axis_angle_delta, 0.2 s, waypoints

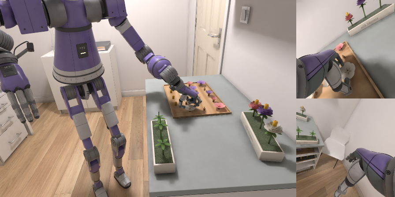R 379 -302 273, 0 0 -100, 100 0 0, 96, tips 15 -12 123, 21 106 124, 4 106 125, -13 107 122. L 441 364 20, 1 0 -100, -56 -83 0, 27, tips 16 -18 107, 16 -75 107, 7 -43 73, -10 -40 64. Base. Camera 994 -301 542, -72 52 -47, 61 79 -6

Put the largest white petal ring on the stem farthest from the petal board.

left position: 0.0 0.0 0.9; gripper: 2.1; thumb: 0.0 -0.4 -0.1; index: 0.0 0.2 -0.1; middle: 0.0 0.0 -0.3; ring: 0.0 0.0 -0.3
